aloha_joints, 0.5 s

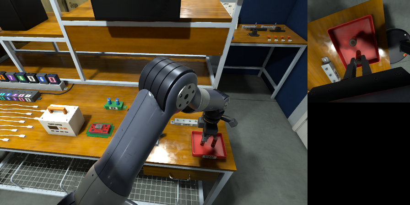R joints 41 52 71 1 58 -132, 462 -345 71, -1 2 -100, -100 -1 1, 17. Torso joints 575. Base. Camera -9 -187 710, 72 11 -68, 13 -99 -3
[0.713, 0.905, 1.243, 0.010, 1.013, -2.298, 0.15, 0.575, 0.000, 0.000, 0.000]

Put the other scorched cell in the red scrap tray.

[0.712, 0.914, 1.243, 0.007, 1.005, -2.295, 0.25, 0.575, 0.000, 0.000, 0.000]
